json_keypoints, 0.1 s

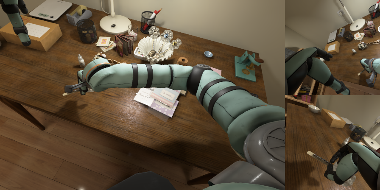R 545 -19 70, 3 35 -94, 100 -7 1, 1, tips 15 28 91, 16 46 92, 6 37 57. L 475 24 382, 0 0 -100, -100 0 0, 81, tips 13 10 103, 18 -89 104, 3 -90 105. Camera 161 -37 550, 46 -32 -83, -45 -89 9
{"right": {"points": [541.3, -60.8, 182.5, 534.4, -18.3, 70.0, 555.6, -19.9, 70.1], "thumb": [14.9, 27.6, 90.7], "index": [15.5, 45.7, 92.1], "middle": [5.5, 37.1, 57.4]}, "left": {"points": [475.5, 23.6, 501.6, 425.0, 23.6, 381.7, 525.6, 23.7, 381.5], "thumb": [12.7, 10.3, 103.3], "index": [17.8, -89.0, 104.3], "middle": [3.4, -89.5, 105.2]}}

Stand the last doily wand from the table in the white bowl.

{"right": {"points": [551.8, -66.5, 210.1, 539.3, -33.0, 95.1, 559.4, -31.5, 95.1], "thumb": [15.1, 30.5, 89.5], "index": [16.6, 42.0, 90.6], "middle": [5.5, 37.1, 58.1]}, "left": {"points": [475.5, 23.5, 501.3, 425.0, 23.4, 381.4, 525.6, 23.6, 381.2]}}
